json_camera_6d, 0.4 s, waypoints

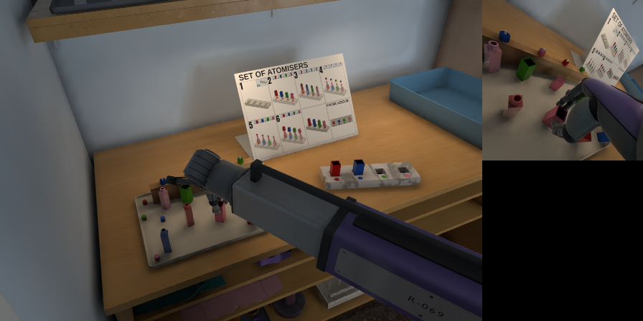R -56 118 902, 5 82 57, 22 -57 79, 28, tips 15 25 122, 24 67 123, 6 68 123, -9 31 79, -18 32 70. Base. Camera 1466, -5 -82 -57
{"arm": {"position": [-0.056, 0.118, 0.902], "rotation": [-0.974, -0.082, 0.211, 0.220, -0.566, 0.795], "gripper": 0.028, "thumb": [0.015, 0.025, 0.122], "index": [0.024, 0.067, 0.123], "middle": [0.006, 0.068, 0.123], "ring": [-0.009, 0.031, 0.079], "little": [-0.018, 0.032, 0.070]}, "base": [0.000, 0.000, 0.000]}

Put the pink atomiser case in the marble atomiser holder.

{"arm": {"position": [-0.056, 0.118, 0.902], "rotation": [-0.974, -0.082, 0.211, 0.220, -0.566, 0.795], "gripper": 0.007, "thumb": [0.015, 0.028, 0.122], "index": [0.024, 0.060, 0.122], "middle": [0.006, 0.061, 0.123], "ring": [-0.009, 0.031, 0.076], "little": [-0.017, 0.033, 0.071]}, "base": [0.000, 0.000, 0.000]}
